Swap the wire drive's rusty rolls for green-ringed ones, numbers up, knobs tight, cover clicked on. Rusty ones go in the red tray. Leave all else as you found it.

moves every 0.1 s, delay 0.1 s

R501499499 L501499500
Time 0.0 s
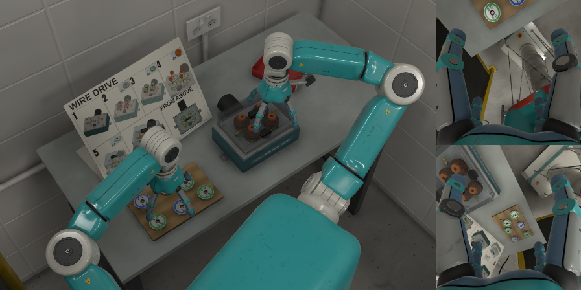C554 R537784483501600499438500422126t500427623i572500623m500572623r428500623e607743469 L471801429500600500563500578126t500573623i573500623m500427623r427500623e427765374

B500500498
B500500494
R500498500 L500499499 B500500487
B500500479
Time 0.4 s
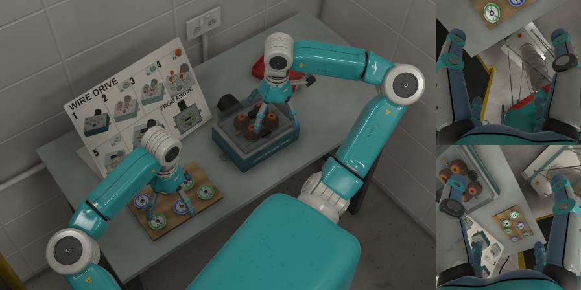C554 R539784483501600499437500422126t500427623i572500623m500572623r428500623e609743468 L471801430501600499564500577126t500573623i573500623m500427623r427500623e428765376

L502498499 B500499473
R502499499 B500498468
B500497463
B500496457
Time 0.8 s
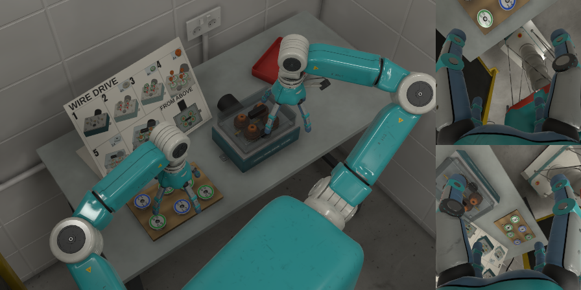C554 R549784480501600499430500428126t500427623i572500623m500572623r428500623e617743460 L477801434500600500570500571126t500573623i573500623m500427623r427500623e429765384

R501499500 B500495451
B500494447
L501499500 B500492443
B500491439
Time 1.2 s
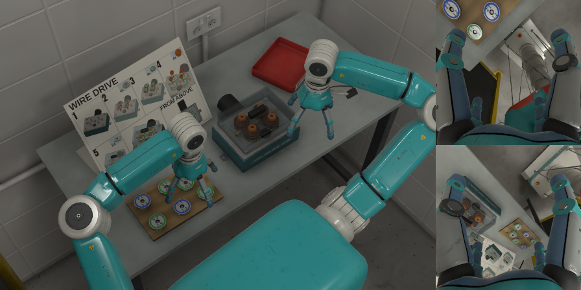C554 R566784475500600499420500440126t500427623i572500623m500572623r428500623e630743444 L488801440500600499581500559126t500573623i573500623m500427623r427500623e432765398

B500489434
R501499499 B500488431
B500485428
L501499500 B500483426
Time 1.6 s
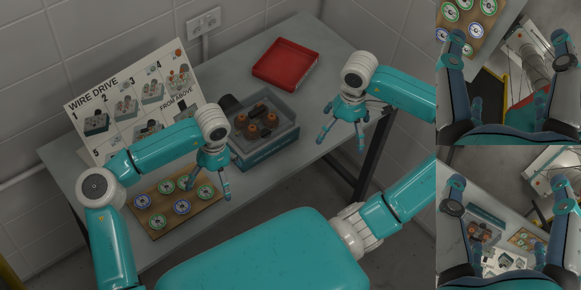C554 R587784464500600499409500458126t500427623i572500623m500572623r428500623e643743421 L503801446500600499591500541126t500573623i573500623m500427623r427500623e440765417

B500481424
B501479422
B501476418
R501499500 B502474415
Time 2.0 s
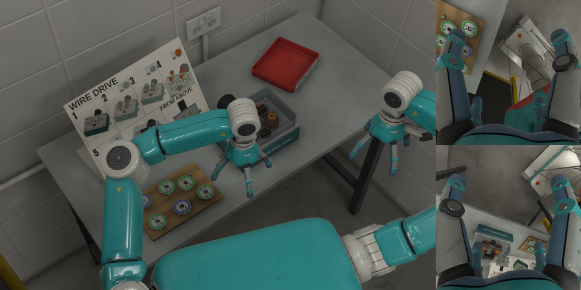C554 R607784447500600499402500480126t500427623i572500623m500572623r428500623e651743392 L521801448500600499598500519126t500573623i573500623m500427623r427500623e453765434

B504472413
B506470419
B506467434
B506465434
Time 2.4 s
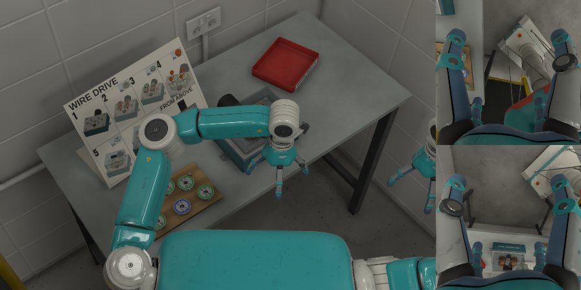C554 R625784421500600499400500508126t500427623i572500623m500572623r428500623e652744356 L544801447500600499600500491126t500573623i573500623m500427623r427500623e474765453

B506463435
B504461438
B503459439
B503456442
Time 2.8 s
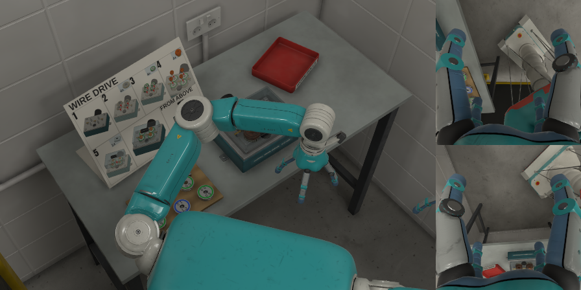C554 R634784397500600499405500532126t500427623i572500623m500572623r428500623e645743327 L561801442500600499594500467126t500573623i573500623m500427623r427500623e495765465

R500499500 L500499500 B503454444
B503452447
B502450452
B502448456
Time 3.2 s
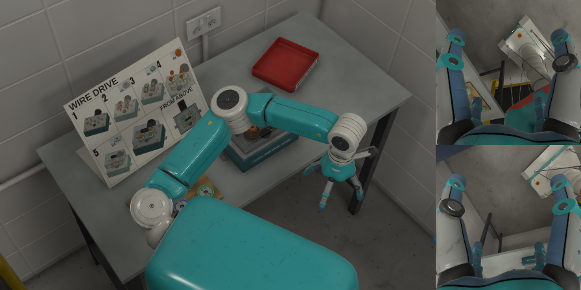C554 R638784376499600499414500551126t500427623i572500623m500572623r428500623e634743305 L576801435500600499585500448126t500573623i573500623m500427623r427500623e516765471

B502446461
B501444465
B500443470
B499441476
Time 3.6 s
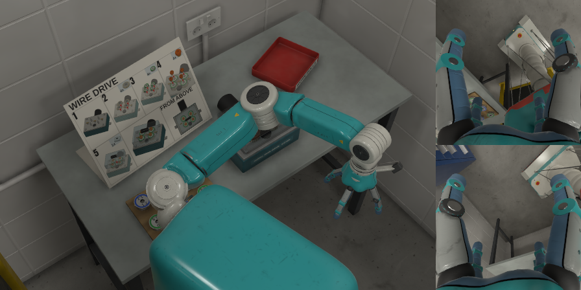C554 R638784359499600499424500565126t500427623i572500623m500572623r428500623e622743290 L586801428499600500576500435126t500573623i573500623m500427623r427500623e533765473

R500498500 B499439482
B499438488
B498437493
R499499500 B497436500
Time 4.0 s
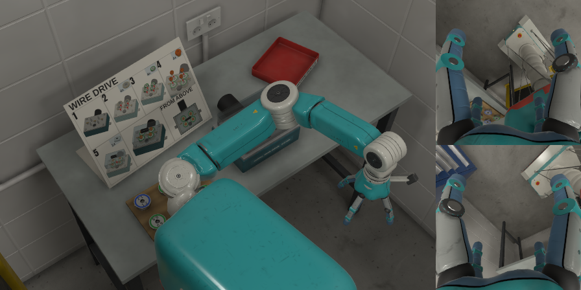C554 R637784351499600499430500571126t500427623i572500623m500572623r428500623e615743283 L592801424499600500569500428126t500573623i573500623m500427623r427500623e543765473

B496435500
B496435498
B498435498
B505435502
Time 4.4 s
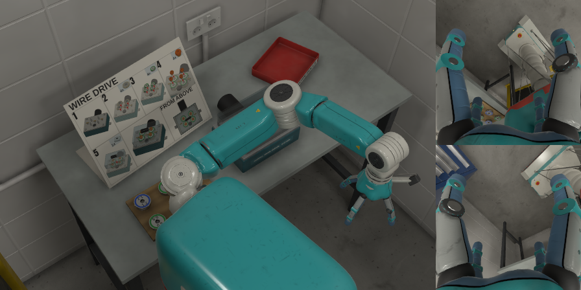C554 R637784349499600499432500573126t500427623i572500623m500572623r428500623e613743282 L594801422500600500567500426126t500573623i573500623m500427623r427500623e546765474

R500499500 B516434515
L502500503 B527435520
B537436521
B546437522
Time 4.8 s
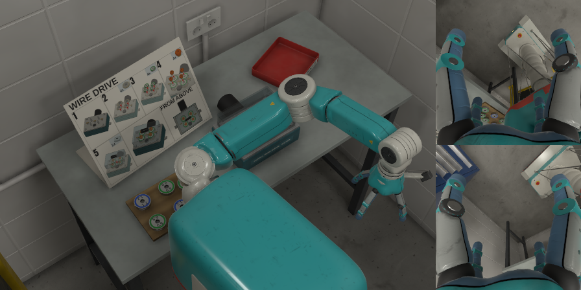C554 R646784356499600500433500574126t500427623i572500623m500572623r428500623e621743289 L604801430500600500567500425126t500573623i573500623m500427623r427500623e557765482

B553438522
B558439523
B561440523
B561441523
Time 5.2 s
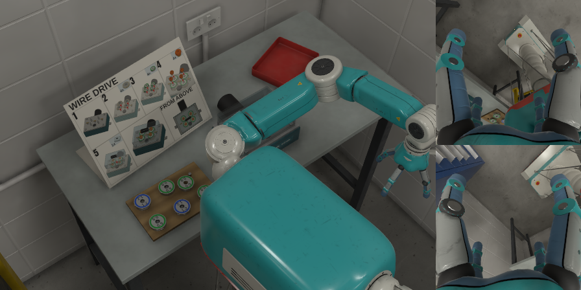C554 R666784373499600499433500574126t500427623i572500623m500572623r428500623e641743307 L624801448499600500567500425126t500573623i573500623m500427623r427500623e576765499

B561442523
B558443523
B552444523
B543445524
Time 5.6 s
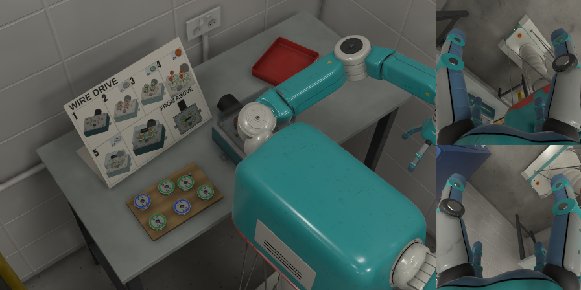C554 R686784391499600499433500574126t500427623i572500623m500572623r428500623e660743324 L643802465499600499566500425126t500573623i573500623m500427623r427500623e596765517

B535446524
B524446524
B512446524
B502446525
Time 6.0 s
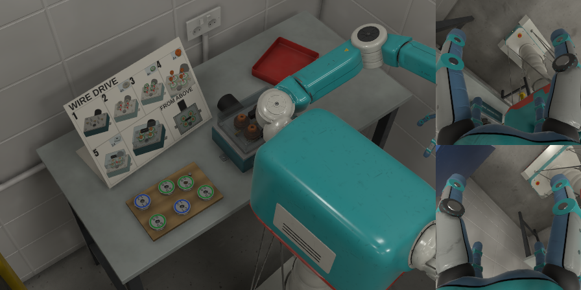C554 R695784399499600499433500574126t500427623i572500623m500572623r428500623e669743332 L652802473499600499566500425126t500573623i573500623m500427623r427500623e605765525

R497498498 B498446530
B497447527
L500500502 B497448521
B498449531
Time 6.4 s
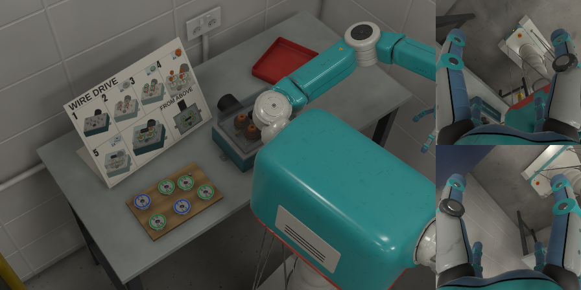C554 R697784406499600499428500570126t500427623i572500623m500572623r428500623e675743338 L650801478499600499571500429126t500573623i573500623m500427623r427500623e600765526

B498449541
B499451546
L500499501 B500452549
B501453561
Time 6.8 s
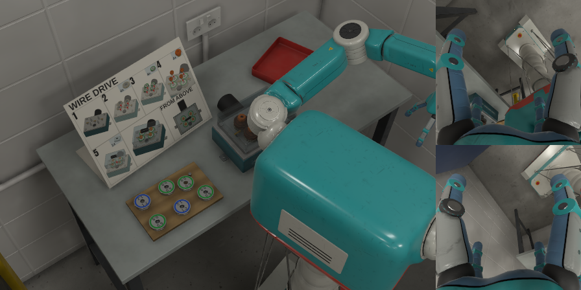C554 R699784417499600499422500563126t500427623i572500623m500572623r428500623e685743348 L646801484500600499577500436126t500573623i573500623m500427623r427500623e592765528

R499499500 B501454574
B502456575
B502458577
L500499499 B503461584
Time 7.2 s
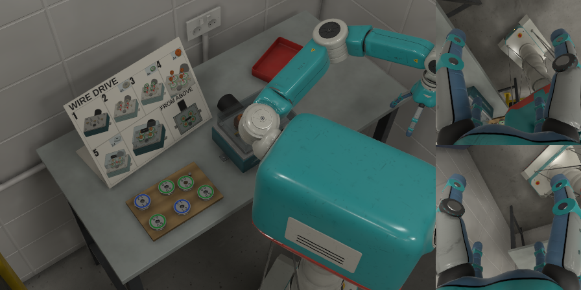C554 R701784439500600499412500548126t500427623i572500623m500572623r428500623e699743368 L637801496500600499587500451126t500573623i573500623m500427623r427500623e576765529

B504463589
R499498502 B505465593
B506468598
B507470599
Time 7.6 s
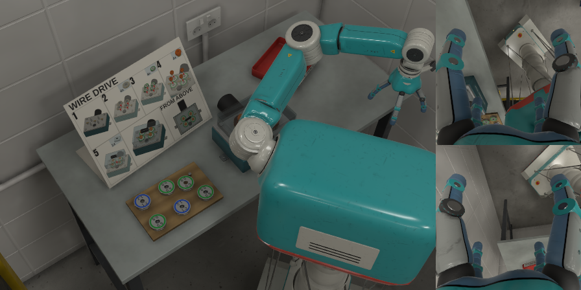C554 R698784467500600499404500528126t500427623i572500623m500572623r428500623e712742397 L623801507500600499596500471126t500573623i573500623m500427623r427500623e556765527

L499499500 B508473602
B508476604
R499499500 B509478605
L500499500500499500500 B509482602
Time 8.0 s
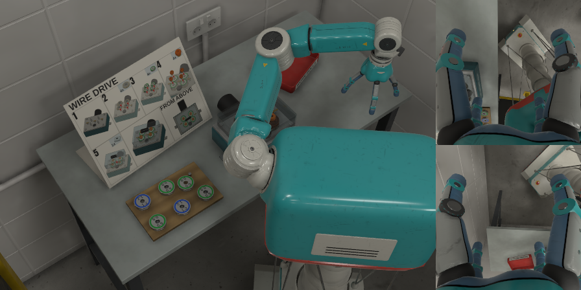C554 R688784496500600499400500503126t500427623i572500623m500572623r428500623e718742432 L605801517500600499600500496126t500573623i573500623m500427623r427500623e535765519

B510484601
B511487598
B511490595
B511492593
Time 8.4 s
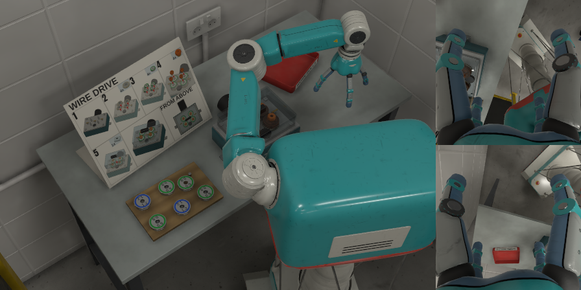C554 R671784523500600499402500478126t500427623i572500623m500572623r428500623e716742468 L585801523500600499598500522126t500573623i573500623m500427623r427500623e517765507

B512495587
B513497581
B512498577
B511500572
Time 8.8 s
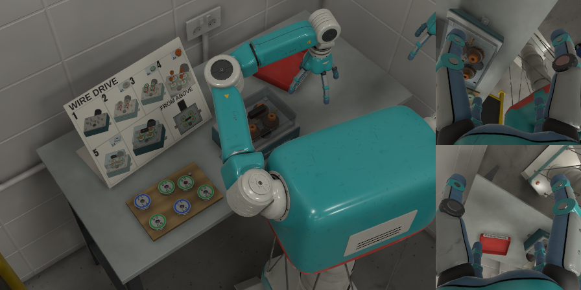C554 R650784543500600499410500457126t500427623i572500623m500572623r428500623e706742500 L566801524500600499590500543126t500573623i573500623m500427623r427500623e503765494

B511502565
R500499499 B510504557
B508505551
R501499499 L500499499500501500500 B507507542
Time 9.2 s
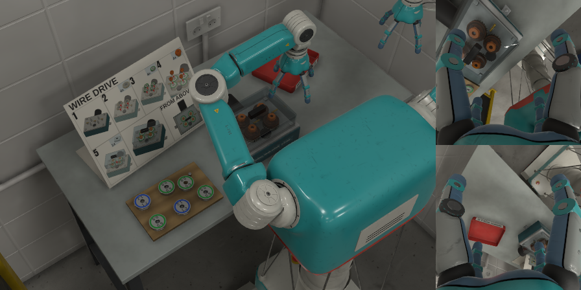C554 R630784556501600499419500442126t500427623i572500623m500572623r428500623e693742523 L552801523500600499581500558126t500573623i573500623m500427623r427500623e495765482

B506509534
B505510525
L501498500 B504511518
B502512512
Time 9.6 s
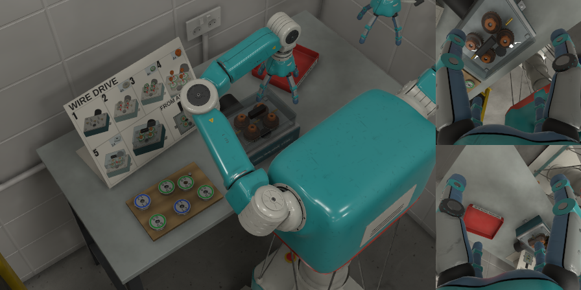C554 R619784562501600499424500435126t500427623i572500623m500572623r428500623e685742535 L544801522501600499576500564126t500573623i573500623m500427623r427500623e491765476

R503498498 L503498499 B501513507
hold
hold
hold
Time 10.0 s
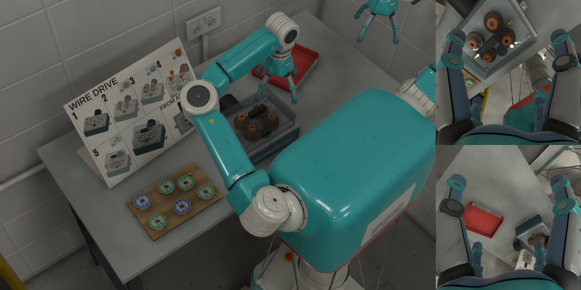C554 R619784562501600499425500434126t500427623i572500623m500572623r428500623e685743536 L544801521500600499576500565126t500573623i573500623m500427623r427500623e491765476

hold
Li501500500r499500500 B500500500
Li507500497r493500497
Li513500493r487500493
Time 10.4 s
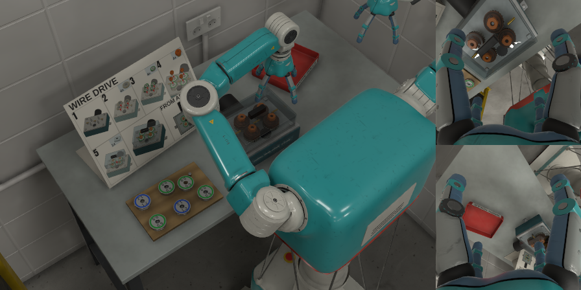C554 R619784562501600499425500434126t500427623i572500623m500572623r428500623e685743536 L544801521500600499576500565126t500573623i575500622m500427623r425500622e491765475

Li519500488r481500488
hold
R501499499 Li511500492r489500492
Li506500495r494500495
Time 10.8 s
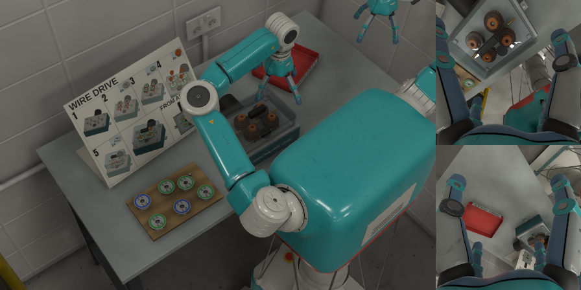C554 R619784562501600499425500434126t500427623i572500623m500572623r428500623e685743536 L544801521500600499576500565126t500573623i593500611m500427623r407500611e491765475

hold
hold
Rt500507500i493500500m500493500r507500500 L490503492500501500500t500493500m500508500e488495491
R501500499t500512500i488500500m500488500r512500500 L479508484t500488500m500512500e475496482
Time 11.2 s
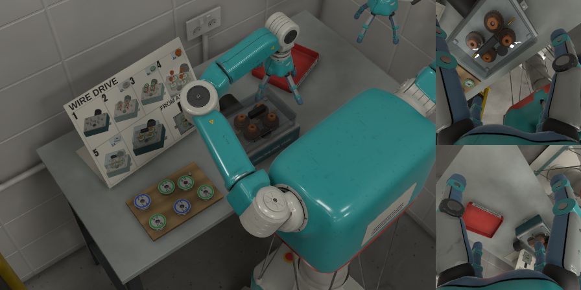C554 R619784562500600499425500434126t500429623i571500624m500571624r429500624e685743536 L542802520500600499576500565126t500571623i594500610m500429623r406500610e489764474

R500501499t500511500i489500500m500489500r511500500 L467513476500501500500t500489500m500511500e465505476
R500501499t500509499i490500499m500490499r510500499 L460516472500501500500t500491499m500511499e461511471
R500501500t500506500i490500500m500490500r510500500 L458517471500501500500t500494500m500511500e461513467
R501501499t500505500i489500500m500489500r511500500 L458517470500501500500t500495500m500511500e463515464
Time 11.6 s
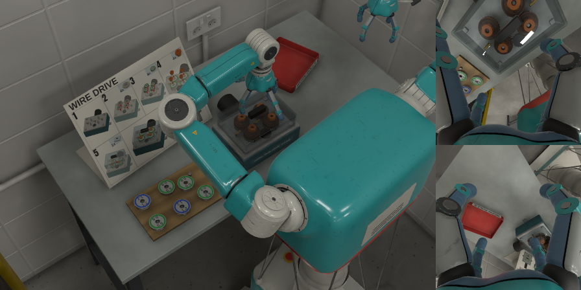C554 R619785562501600499425500434100t500443623i556500623m500556623r444500623e685744537 L526809510501600500577500564099t500557623i594500610m500445623r406500610e473768462

R501501499t500505500i488500500m500488500r512500500 L458517469500502500500t500495500m500512500e466517462
Rt500506500i496500500m500496500r504500500 L458517469t500493500m500512500
R500500499t500508500i496500500m500496500r504500500 L458517470t500492500m500512500
R500501499t500508500i497500500m500497500r503500500 L458517470500501501500t500492500m500505500
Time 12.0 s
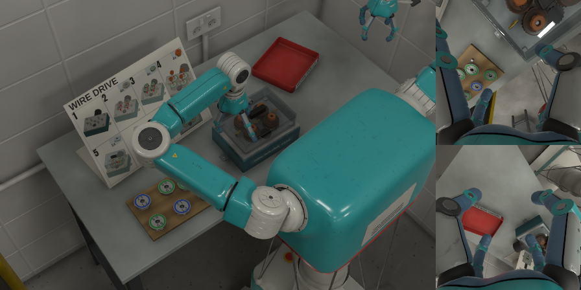C554 R619786562501600499425500434084t500450623i547500623m500547623r453500623e685744537 L508817497501600500578499562078t500549623i594500610m500458623r406500610e459775444

R501501500t500509500i481500497m500481497r519500497 L458517470t500492500m500505500
R501501500t500499500i498500500m500498500r502500500 L457517470499502500500t500493500
R500501499t500506499i493500499m500493499r507500499 L458517470t500496500m500507499
R500501499t500500499i507500501m500507501r493500501 L459517470500501501500t500480495i500500499m500529490r500500499
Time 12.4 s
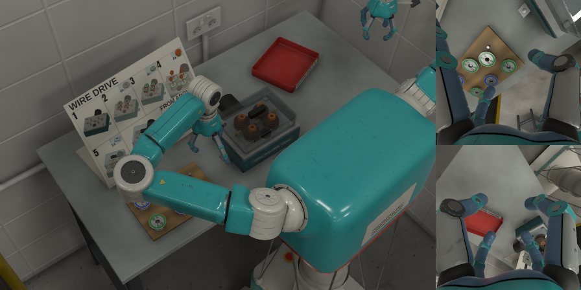C554 R619787562500600499425500434069t500456623i539500623m500539623r461500623e686744537 L489825484501600500580500560064t500541623i594500610m500464623r406500610e451780424

Rt500501500 L462515472500501501500t500496499i502500498m500504499r498500498
R501500500 L467513476t500501501i503500497m500492502r497500497
R500501500 L477509483500501500500i502500498r498500498
R500501500 L485506489i502500498r498500498
